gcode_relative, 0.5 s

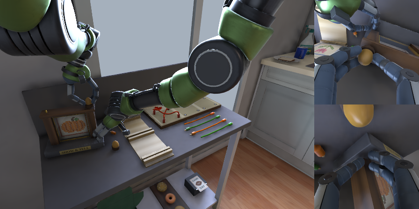R 586 13 47, 39 49 -78, -61 77 18, 6, tips 0 -12 145, 12 11 147, -12 11 146. L 627 28 194, -1 -16 -99, 3 99 -16, 18, tips 0 18 144, 12 -17 146, -12 -17 146. Base. Camera -40 125 518, 75 -46 -48, -52 -85 1

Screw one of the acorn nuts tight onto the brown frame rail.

T1 G91 G1 X0.0 Y0.4 Z0.0 A0.0 B0.0 C0.0 S10.5
T2 G91 G1 X2.3 Y-2.7 Z-0.1 A-0.2 B-0.1 C-63.1 S2.8
